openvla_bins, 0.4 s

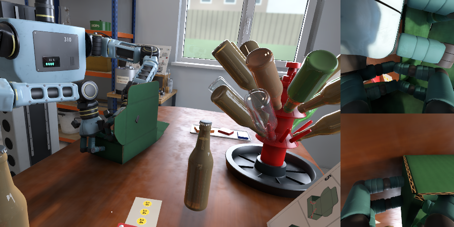R -242 142 766, 16 97 20, 44 -25 86, 3, tips 19 4 103, 19 23 113, -19 23 111, -19 4 102. L -181 103 728, -24 84 -49, 24 54 81, 0, tips 18 1 103, 19 -8 107, -19 -5 107, -19 5 107. Base. Camera 1136, 7 -96 -29

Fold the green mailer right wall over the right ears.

128 129 129 128 128 128 0 128 122 135 128 136 130 128 138 135 128 122 137 128 134 131 128 128 128 0 128 129 131 128 126 131 128 125 132 128 131 132 128 128 128
